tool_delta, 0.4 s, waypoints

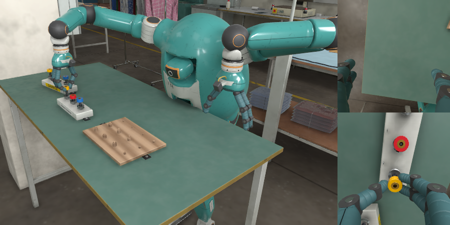R -426 445 1171, 0 100 0, -62 0 -78, 16, tips 0 -17 145, 12 16 146, -12 16 146. L 182 392 801, 0 100 0, -74 0 67, 126, tips 0 75 145, 12 -74 147, -12 -74 147. Camera 531, 1 43 90, 100 -2 0

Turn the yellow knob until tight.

R502500500501500603485t500509497i500492497m500492497 L500500500
